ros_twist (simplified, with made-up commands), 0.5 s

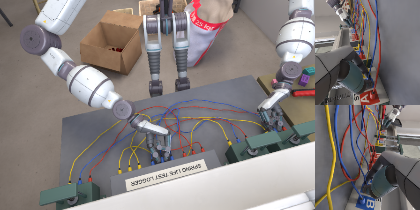R 694 -91 53, 85 10 -51, -10 99 2, 0, tips 21 43 153, 24 71 155, 9 56 79. L 608 411 53, 85 15 -50, -18 98 -2, 0, tips 22 -44 153, 24 -73 155, 9 -56 79. Camera 966 -82 828, -57 -1 -82, 6 100 -6

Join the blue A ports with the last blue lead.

right_twist: {linear: {x: 0.006, y: -0.001, z: -0.001}, angular: {x: 0.00, y: 0.00, z: 0.00}}
right_gripper: {position: 0.000}
right_thumb: {thumb_x: 0.004, thumb_y: 0.039, thumb_z: -0.018}
right_index: {index_x: 0.008, index_y: -0.038, index_z: -0.020}
right_middle: {middle_x: 0.000, middle_y: 0.000, middle_z: 0.002}
left_twist: {linear: {x: 0.005, y: 0.003, z: 0.002}, angular: {x: 0.00, y: 0.00, z: 0.00}}
left_gripper: {position: 0.000}
left_thumb: {thumb_x: 0.004, thumb_y: -0.039, thumb_z: -0.017}
left_index: {index_x: 0.008, index_y: 0.038, index_z: -0.019}
left_middle: {middle_x: 0.000, middle_y: 0.000, middle_z: 0.000}
